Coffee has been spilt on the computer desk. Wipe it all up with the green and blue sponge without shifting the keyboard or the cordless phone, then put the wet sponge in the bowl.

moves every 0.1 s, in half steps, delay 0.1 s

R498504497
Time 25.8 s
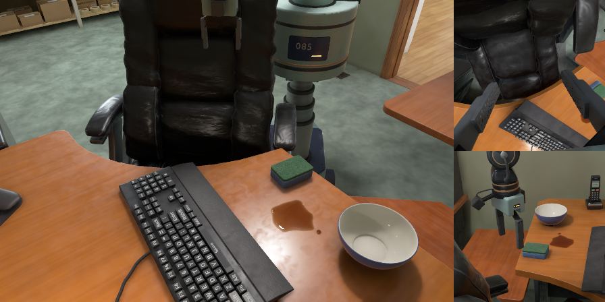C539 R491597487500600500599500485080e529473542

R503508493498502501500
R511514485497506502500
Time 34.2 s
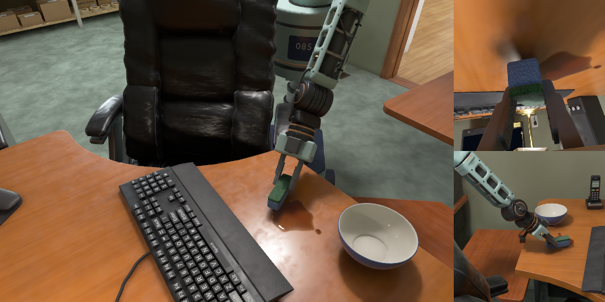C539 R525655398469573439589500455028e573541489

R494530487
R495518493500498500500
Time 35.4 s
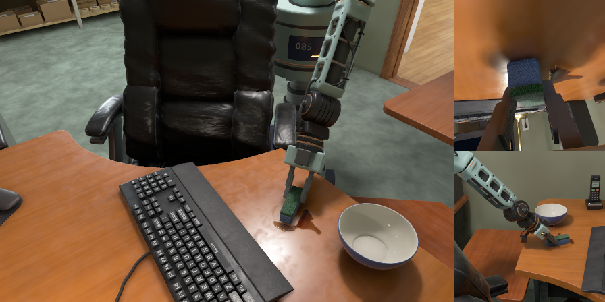C539 R535658392471573438590500457028e577547489

R554504472
R552504473
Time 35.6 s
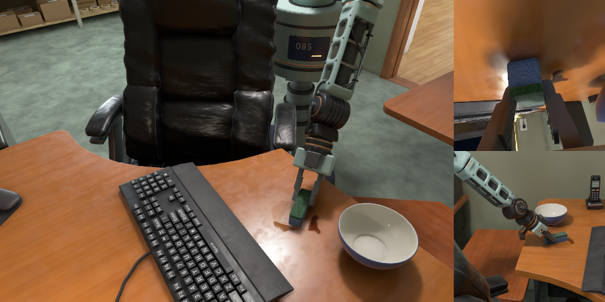C539 R539658390471573438590500457028e581548489

R554504472
R548504468
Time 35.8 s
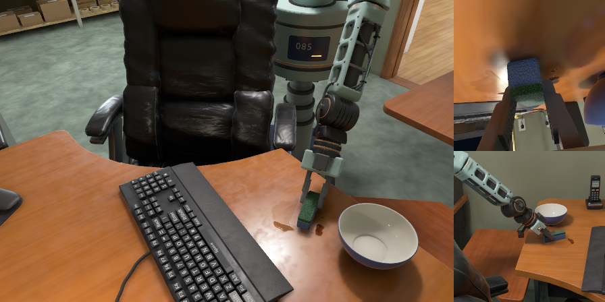C539 R544658387471573438590500457028e584550490

R541504464
R522504455
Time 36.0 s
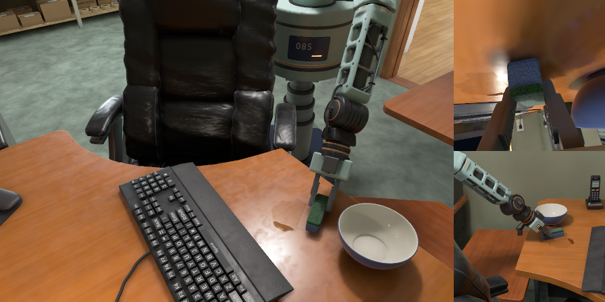C539 R548658385470573438590500457028e586553490

R500504448
R482504447
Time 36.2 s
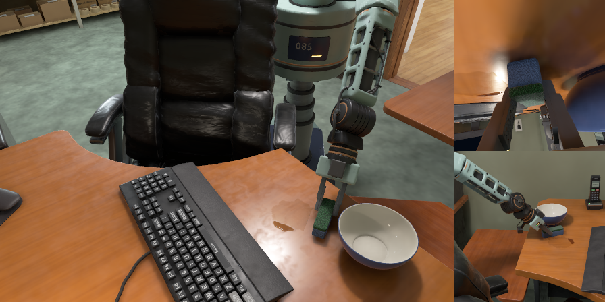C539 R549658381470573438590500457028e585557490

R471504452
R460504472
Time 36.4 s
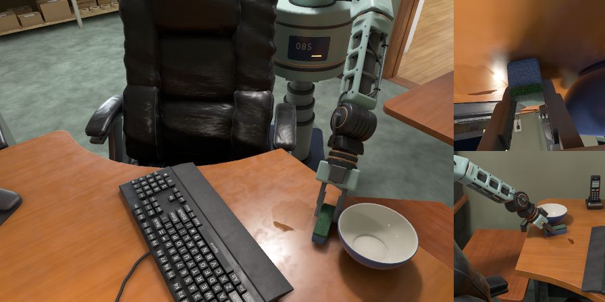C539 R547658376470573438590500457028e581561489

R452506495
R446504514
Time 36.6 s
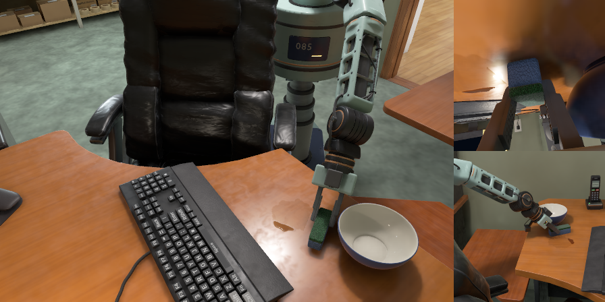C539 R543658375470573438590500457028e577563489

R442504522
R441504525
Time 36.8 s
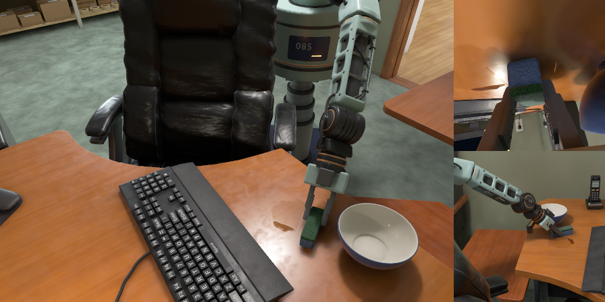C539 R539658377471573438590500457028e575561489

R441504525
R443504523
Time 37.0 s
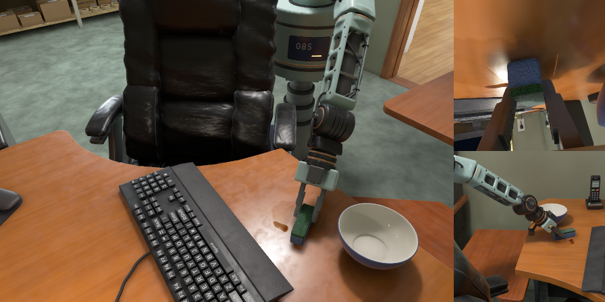C539 R534658379470573438590500457028e572558489

R443504523
R443504523
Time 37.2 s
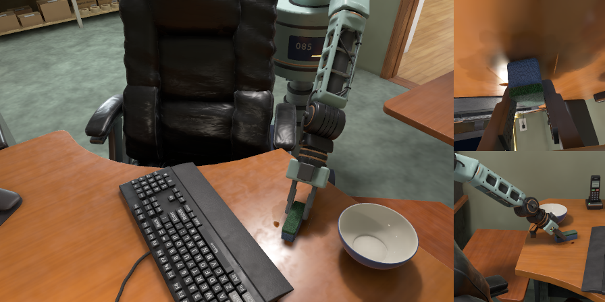C539 R530658382471573438590500457028e569556489

R446502524
R458490517
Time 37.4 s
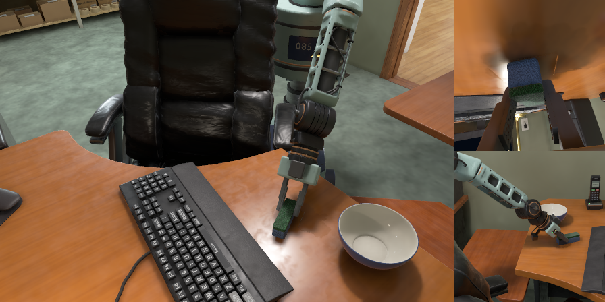C539 R525658384470573438590500457028e566554489

R473472510500498500500
R504442495500494500500
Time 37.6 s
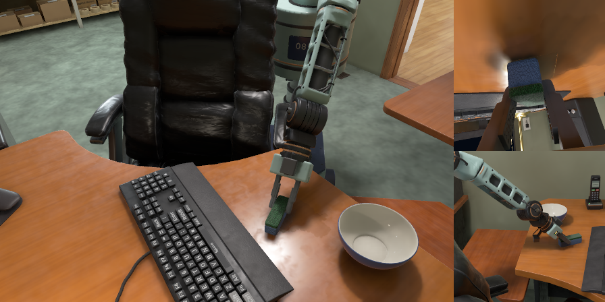C539 R522656385471573438590500457028e564551489

R531418481500492500500
R556406468498490501500
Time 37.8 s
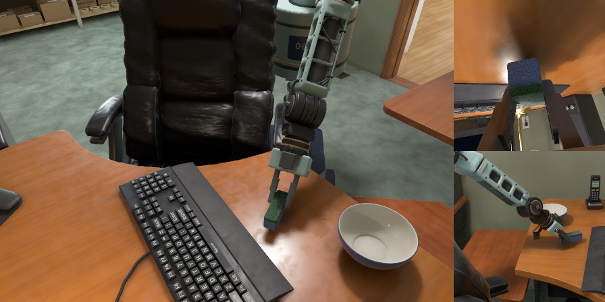C539 R524649384472573437591500459028e564545489

R574412459498488501500
R593434451497486500500
